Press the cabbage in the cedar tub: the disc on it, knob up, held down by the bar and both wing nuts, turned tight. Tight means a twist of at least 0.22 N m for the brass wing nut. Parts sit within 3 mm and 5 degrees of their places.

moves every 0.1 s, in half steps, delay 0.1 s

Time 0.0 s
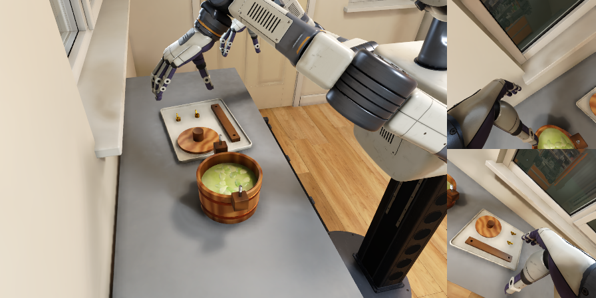C539 R514607516500600500403500478096t515488623i521606624m504606625r487607622l472604602e585612562 L477587414500600500597500522096t515512623i521394624m504394625r487393622l472396602e555558358

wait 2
R498502499
R496504498498500499500
R495504497496502498500
R492506498496502500500e493510496
R490508497496502500500e489514495
R487510494494502499500e489514495
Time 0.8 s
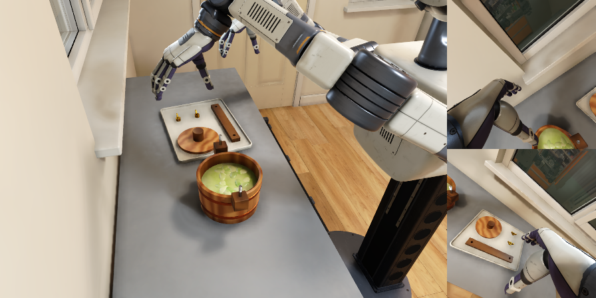C539 R513608515501600498402500479096t515488623i521606624m504606625r487607622l472604602e584613562 L477587414500600500597500522096t515512623i521394624m504394625r487393622l472396602e555558358

R487512491493502496500e488514496
R483514489492502498500e486514493
R479514488492502498500e482514491
R477514484492502498500e481512493
R477516480492500498500e478514491
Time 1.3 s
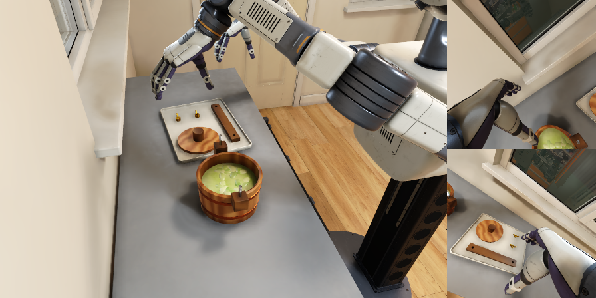C539 R509611513502600492402500480096t515488623i521606624m504606625r487607622l472604602e581616560 L477587414500600500597500522096t515512623i521394624m504394625r487393622l472396602e555558358

R474514476492500498500e476512490
R472512471492500498500e470512488
R472512466493500496500e465510485
R471512463495498497500e465506485
R470510461495498497500e462506481
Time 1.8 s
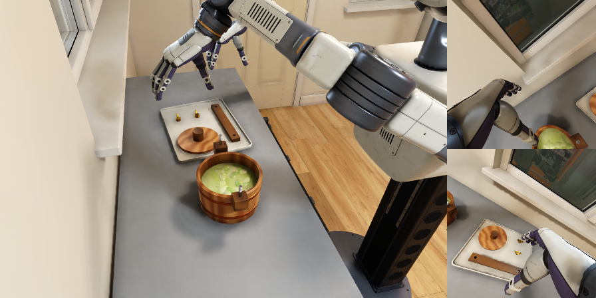C539 R502615505505599485402502480096t515488623i521606624m504606625r487607622l472604602e574619557 L477587414500600500597500522096t515512623i521394624m504394625r487393622l472396602e555559358

R468508457496498498500
R468504455498498499500
R469502454498496499500e460492482
R470500452500496500500e463486484
R472498453502498501500e465480485
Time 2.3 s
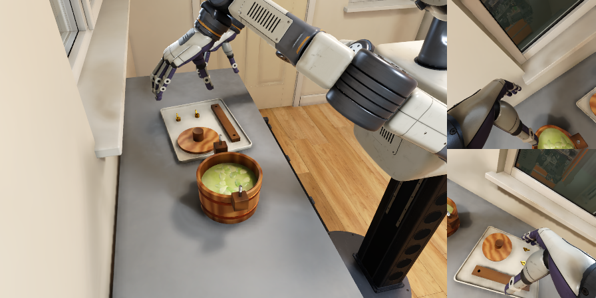C539 R494616494507598482403503478096t515488623i521606624m504606625r487607622l472604602e563619552 L477587414500600500597500522096t515512623i521394624m504394625r487393622l472396602e555558358

R475496456504498502500e466478483
R476496459505498503500e468476484
R477494460505498503500e467470481
R478492463507498504500e470470483
R480490468507500504500e474468485
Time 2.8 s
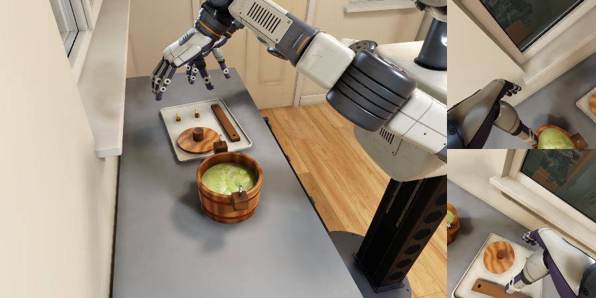C539 R487615483506599486403503476096t515488623i521606624m504606625r487607622l472604602e553613547 L477587414500600500597500522096t515512623i521394624m504394625r487393622l472396602e555559358

R482490473507500504500e479468488
R484490479507500504500e483470489
R485490481507502504500e485470490
R487492485509502504500e487470491
R488490488509502504500e488472492
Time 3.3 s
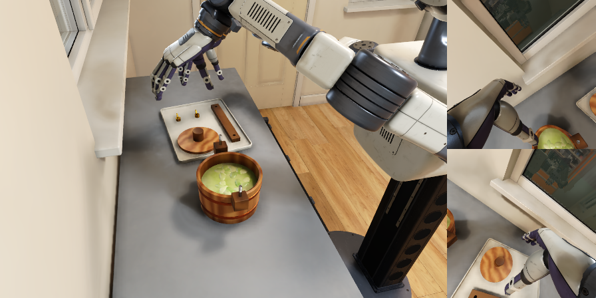C539 R482613476504600493403502476096t515488623i521606624m504606625r487607622l472604602e548604544 L477587414500600500597500522096t515512623i521394624m504394625r487393622l472396602e555559358

R489492490507502504500e490478493
R492494494e494480495 Le501496498
R493496496504500502500e497482496
R495496497504500502500e497486496
R497496496
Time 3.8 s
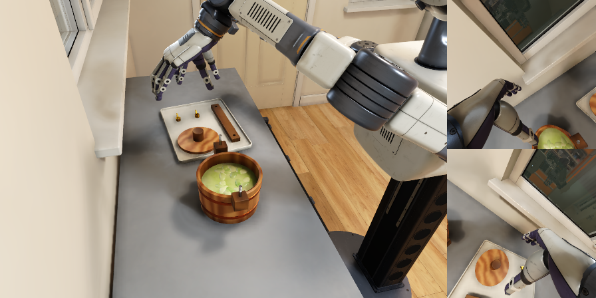C539 R480611474501600499403501477096t515488623i521606624m504606625r487607622l472604602e546598542 L477587413500600500597500522096t515512623i521394624m504394625r487393622l472396602e555558358

hold
hold
hold
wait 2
Ri501500500r500487501l500497502
Ri502500500m501500500r500460494l502476507
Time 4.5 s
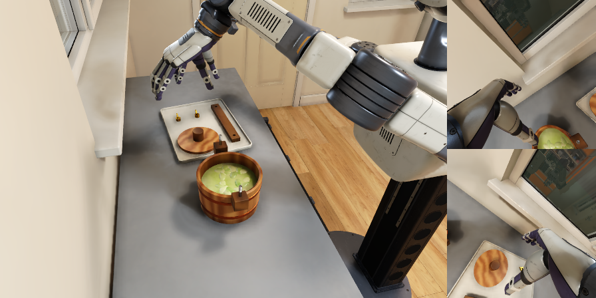C539 R479610474500600500403500477096t515488623i521606624m504606625r487607622l472604602e545597542 L477587414500600500597500522096t515512623i521394624m504394625r487393622l472396602e556558358

Ri502500500m502500500r502440468l506444494
Rm502500500r503451451l507440465
Rr502478455l504465454
Rr501496477l501493469
Rl500503489
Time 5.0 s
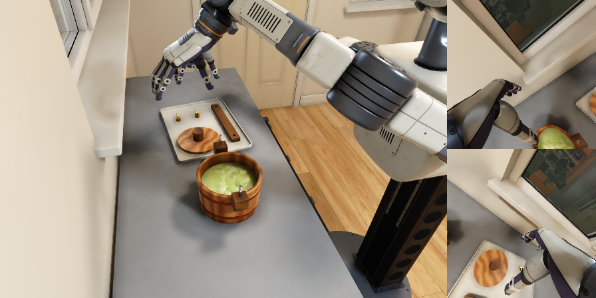C539 R479610474500600500403500477096t515488623i523606624m506606625r490540575l479537574e545597542 L477587414500600500597500522096t515512623i521394624m504394625r487393622l472396602e556558358

Rt500502501i500497501m500498500r500500497l501501495
R498510499t500512501i500485501m500488500 L507502490
R496524500t500511501m500488500 L517504475
R496544500502502501500t500513500i501489500m500488500 L528506452
R496562498t500512500i501490500m500488500 L541508435
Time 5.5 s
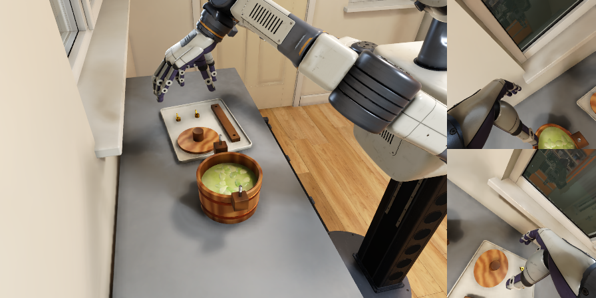C539 R479613474501600500403500477082t515498624i523592626m506596625r490540566l479539560e545598542 L479588411500600500598500522096t515512623i521394624m504394625r487393622l472396602e556558355

R495578497t500513500i500489500m500488500 L550512422
R494592499t500512500i500490500m500488500 L553512415
R496598500t500507500i500499500m500498500r500501500l500500499 L555514411
R496600500t500499500i500499500m500499500 L558514410
R496590500499500502500t500503499i500496499m500497499e513522509 L558514410
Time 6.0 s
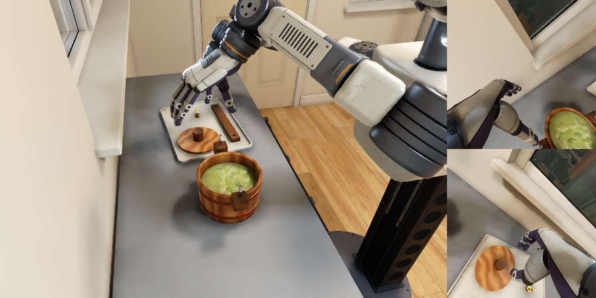C539 R477634473500600501402500478050t515515624i524579626m506580625r490540566l479539560e548605545 L492591391499600500597501522096t515512623i521394624m504394625r487393622l472396602e565559331

R496580498t501518497i499488498m500489498r500500498l500500498e512516508 L558512410
R498564499t500501500i500499500m500499500r500500501l501500500 L557512412
R498548499500502500500t500497501m500501501r500500501l500500501 L557514412
R498526499 L556514409
R500510500i500501500 L556514409
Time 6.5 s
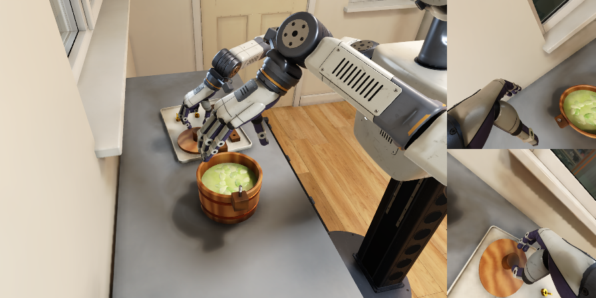C539 R477653473500600500402500479042t515519624i524576625m506577625r490540566l479539559e550610546 L507594368499600500597501522096t515512623i521394624m504394625r487393622l472396602e582565308

L558514410
L558514410
L558514410
L557514412
L557514412
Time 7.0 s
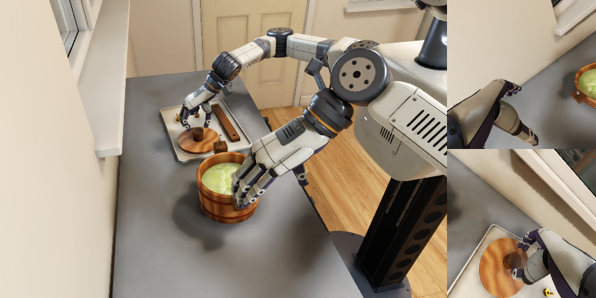C539 R477654473500600500402500479045t515517624i524577625m506577625r490540566l478539560e551611546 L522598344500600500597500522096t515512623i521394624m504394625r487393622l472396602e603575293

L558514410
L552512417
L548510426
L538508441
L528508456
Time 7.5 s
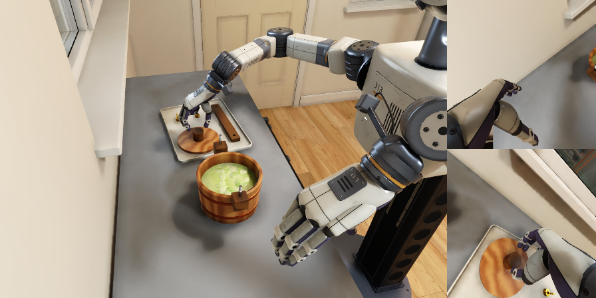C539 R477654473500600500402500479045t515517624i524577625m506577625r490540566l478539560e551610546 L537601322500600500598500522096t515512623i521394624m504394625r487393622l472396602e625587286

L515504474
hold
hold
hold
hold
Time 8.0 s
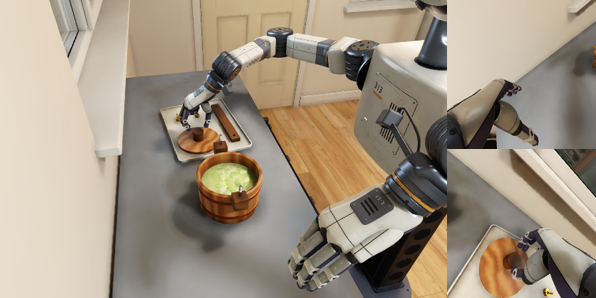C539 R477654473500600500402500479045t515517624i524577625m506577625r490540566l478539560e551610546 L541602315500600500598500522096t515512623i521394624m504394625r487393622l472396602e630590285

R504508500
R506516501
R504520502
R502518501
R500520500
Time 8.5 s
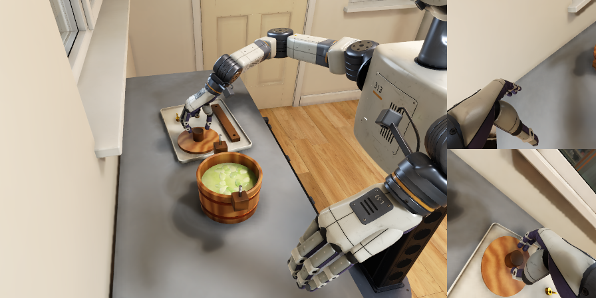C539 R477657473499600500402500479045t515517624i524577625m506577625r490540566l478539560e551611546 L541602315500600500597500522096t515512623i521394624m504394625r487393622l472396602e630590285

R500520500t500505500i500495500m500495500
R500518500
R500512500t500505500i500495500m500495500
Rt500504500i500495500m500495500
R500502500t500504500i500501500m500495500
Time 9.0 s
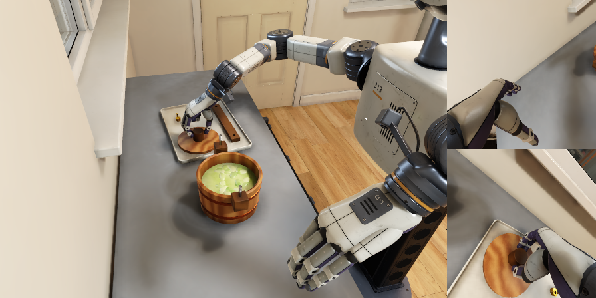C539 R477661474500600500402500479035t515522624i524572625m506572625r490540566l478539560e551613546 L541602315500600500597500522096t515512623i521394624m504394625r487393622l472396602e630590285

Rt499500500i500499500m500499500
Rt500506498i499496499m500497498r500500499l501500499
Rt501513497i499493499m500494498r500500497l501500497
Rt501512497m500494498
Rr500500497l501500497
R500498500t501512497m500494498r500500497
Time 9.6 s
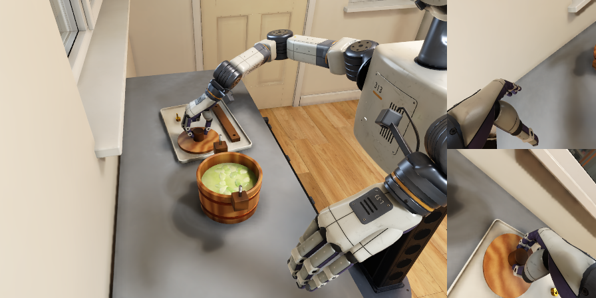C539 R477662473500600500402500479031t515524624i524571625m506570625r490540563l479539557e551613546 L541602315500600500597500522096t515512623i521394624m504394625r487393622l472396602e630590285

R500492500i499493498r500500497l500500498
R500482500r500500497l500500498
R500468500t501513497m500493498r500500497l500500498
R501452498l500501498
R503434495t501514497r500501498l500501498
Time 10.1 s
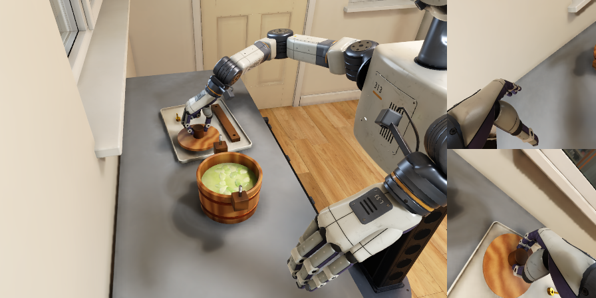C539 R477657474500600500402500479031t515524624i524570625m506570625r490540559l479539554e551612546 L540602315500600500597500522096t515512623i521394624m504394625r487393622l472396602e630590285

R504422487t501516496i499492499m500492498l500501498
R509416478t501517496r500501498
R511416468l500501499e474474480
R517418457r499501499e467472472
R519422447e462474468
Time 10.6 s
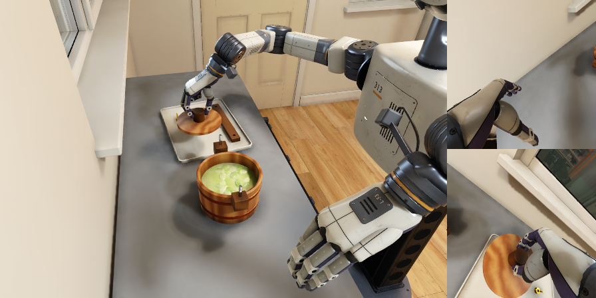C539 R479637468499600500402499479031t515525624i524570626m506570625r490541557l478541551e548607544 L540602316500600500597500522096t515512623i521394624m504394625r487393622l472396602e630590285

R524428438e458476459 Le504500500
R526432428t501516496r500502499e451474449
R531438419e450474442
R534446414e449474432
R534452408e451468427
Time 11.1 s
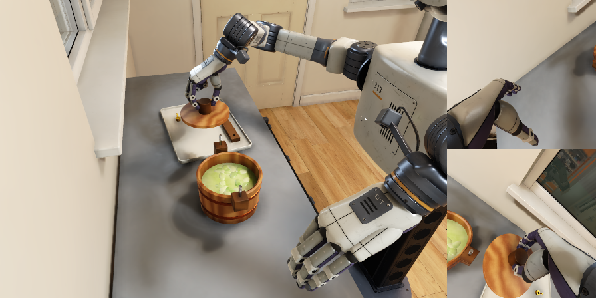C539 R487619450499600500402499479031t515525624i524570626m506570625r490543556l478541551e536600532 L541602316500600500597500522096t515512623i521394624m504394625r487393622l472396602e631590286

R536460404
R538472401
R538480401
R536494404
R535504410
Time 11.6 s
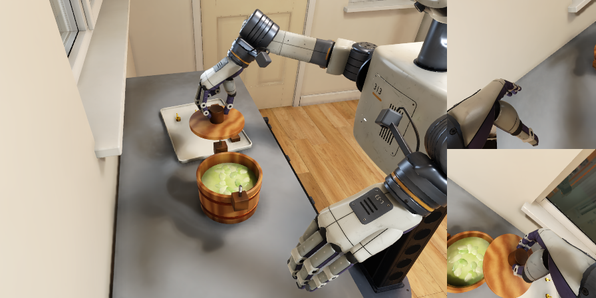C539 R496611424499600500402500479031t515525624i524570626m506570625r490543556l478541551e524593510 L540602315500600500597500522096t515512623i521394624m504394625r487393622l472396602e630590286

R529516423
R525526436
R518538451e491510460
R513548464e494516477
R507556481
